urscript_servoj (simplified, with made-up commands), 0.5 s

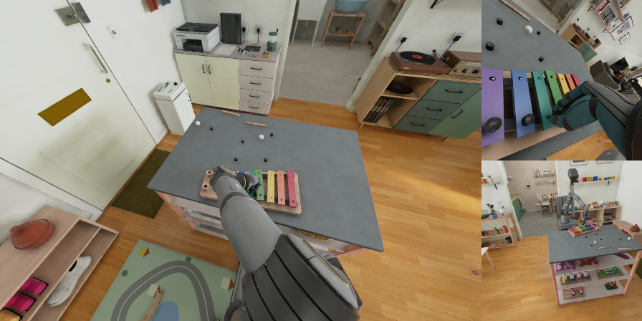R joints -121 26 -68 123 -18 54 109, 325 210 89, 0 0 -100, 73 -68 0, 8, tips 12 28 104, 18 46 106, 3 49 105. Torso joints 515. Base. Head 15 52. Camera 29 162 664, 59 17 -79, 26 -97 -1
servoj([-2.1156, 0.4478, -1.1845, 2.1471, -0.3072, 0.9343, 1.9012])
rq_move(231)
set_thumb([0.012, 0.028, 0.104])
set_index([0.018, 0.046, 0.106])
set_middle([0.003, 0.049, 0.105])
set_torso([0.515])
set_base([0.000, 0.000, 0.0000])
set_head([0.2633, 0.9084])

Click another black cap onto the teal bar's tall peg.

servoj([-2.0996, 0.4568, -1.1737, 2.1369, -0.3003, 0.9327, 1.8935])
rq_move(255)
set_thumb([0.013, 0.039, 0.101])
set_index([0.017, 0.040, 0.103])
set_middle([0.004, 0.046, 0.103])
set_base([0.000, 0.000, 0.0003])
set_head([0.2610, 0.9077])
